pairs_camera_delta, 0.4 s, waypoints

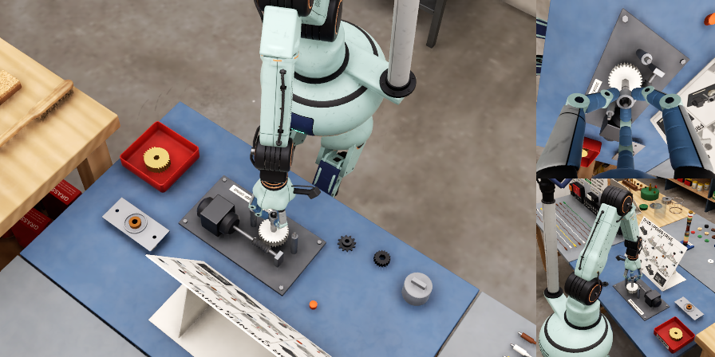R 14 86 1846, 1 55 83, -60 67 -44, 21, tips 0 -19 146, 16 9 146, -16 10 146. Base. Camera 1711, 0 -55 -84

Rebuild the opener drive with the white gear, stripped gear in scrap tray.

position x=+0 y=+18 z=+29 rotation rx=-0.1 ry=+0.0 rz=+0.1 grip=-15 thumb thumb_x=+0 thumb_y=+7 thumb_z=-3 index index_x=-9 index_y=-6 index_z=-5 middle middle_x=+9 middle_y=-5 middle_z=-4 | base forward=+0 left=+0 turn_left=+0.0
